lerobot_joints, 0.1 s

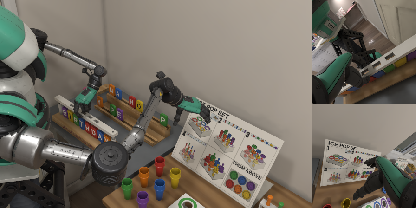R joints 78 27 -68 87 42 -75 60, 622 -52 309, 13 11 -99, 99 -4 12, 96, tips 15 -12 123, 21 106 124, 4 106 125, -13 107 122, -28 104 102. L joints 25 88 -47 117 111 -89 -122, 229 337 138, -2 -1 -100, 83 56 -3, 27, tips 15 -25 124, 24 -67 126, 7 -67 125, -10 -42 56, -22 -42 51. Torso joints 347. Base. Camera 243 -942 993, 22 81 -54, 97 -25 2
{"right_j1.pos": 77.7, "right_j2.pos": 27.1, "right_j3.pos": -67.9, "right_j4.pos": 86.5, "right_j5.pos": 42.1, "right_j6.pos": -75.0, "right_j7.pos": 59.8, "right_grip.pos": 100, "right_thumb_x.pos": 15.0, "right_thumb_y.pos": -12.0, "right_thumb_z.pos": 123.1, "right_index_x.pos": 21.1, "right_index_y.pos": 105.6, "right_index_z.pos": 124.2, "right_middle_x.pos": 4.0, "right_middle_y.pos": 106.3, "right_middle_z.pos": 125.3, "right_ring_x.pos": -12.5, "right_ring_y.pos": 106.7, "right_ring_z.pos": 121.6, "right_little_x.pos": -28.1, "right_little_y.pos": 104.4, "right_little_z.pos": 102.2, "left_j1.pos": 25.3, "left_j2.pos": 88.4, "left_j3.pos": -47.2, "left_j4.pos": 116.9, "left_j5.pos": 111.1, "left_j6.pos": -89.2, "left_j7.pos": -122.3, "left_grip.pos": 28, "left_thumb_x.pos": 14.7, "left_thumb_y.pos": -25.3, "left_thumb_z.pos": 124.4, "left_index_x.pos": 23.7, "left_index_y.pos": -67.2, "left_index_z.pos": 125.6, "left_middle_x.pos": 6.6, "left_middle_y.pos": -67.3, "left_middle_z.pos": 125.5, "left_ring_x.pos": -10.4, "left_ring_y.pos": -42.4, "left_ring_z.pos": 56.1, "left_little_x.pos": -21.8, "left_little_y.pos": -41.6, "left_little_z.pos": 51.2, "t1.pos": 347.1, "forward.pos": 0.0, "left.pos": 0.0, "turn_left.pos": 0.0}

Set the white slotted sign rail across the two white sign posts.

{"right_j1.pos": 77.7, "right_j2.pos": 27.1, "right_j3.pos": -67.9, "right_j4.pos": 86.5, "right_j5.pos": 42.1, "right_j6.pos": -75.0, "right_j7.pos": 59.8, "right_grip.pos": 100, "right_thumb_x.pos": 14.9, "right_thumb_y.pos": -12.0, "right_thumb_z.pos": 123.1, "right_index_x.pos": 21.1, "right_index_y.pos": 105.6, "right_index_z.pos": 124.3, "right_middle_x.pos": 3.9, "right_middle_y.pos": 106.3, "right_middle_z.pos": 125.3, "right_ring_x.pos": -12.6, "right_ring_y.pos": 106.7, "right_ring_z.pos": 121.6, "right_little_x.pos": -28.2, "right_little_y.pos": 104.3, "right_little_z.pos": 102.2, "left_j1.pos": 25.1, "left_j2.pos": 87.9, "left_j3.pos": -47.4, "left_j4.pos": 116.5, "left_j5.pos": 110.5, "left_j6.pos": -89.0, "left_j7.pos": -122.5, "left_grip.pos": 13, "left_thumb_x.pos": 16.4, "left_thumb_y.pos": -41.1, "left_thumb_z.pos": 120.1, "left_index_x.pos": 22.6, "left_index_y.pos": -58.7, "left_index_z.pos": 123.5, "left_middle_x.pos": 6.1, "left_middle_y.pos": -58.7, "left_middle_z.pos": 122.5, "left_ring_x.pos": -10.6, "left_ring_y.pos": -42.6, "left_ring_z.pos": 55.7, "left_little_x.pos": -21.3, "left_little_y.pos": -41.2, "left_little_z.pos": 51.6, "t1.pos": 347.1, "forward.pos": 0.0, "left.pos": -0.1, "turn_left.pos": 0.0}
